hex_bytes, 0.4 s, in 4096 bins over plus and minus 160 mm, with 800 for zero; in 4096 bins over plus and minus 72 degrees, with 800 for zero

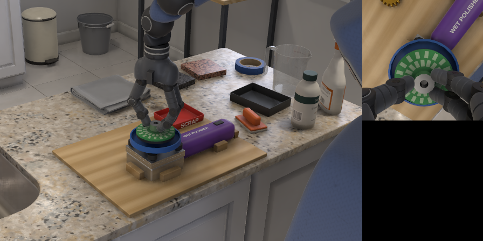R -35 721 1345, 0 100 0, 95 0 -31, 21, tips 0 -23 176, 15 21 177, -15 21 177. Base. Camera 1784, 2 47 88, 100 -4 0

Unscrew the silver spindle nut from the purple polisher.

7EE8037FE8067F9322F52800800800800800800800800800800800800
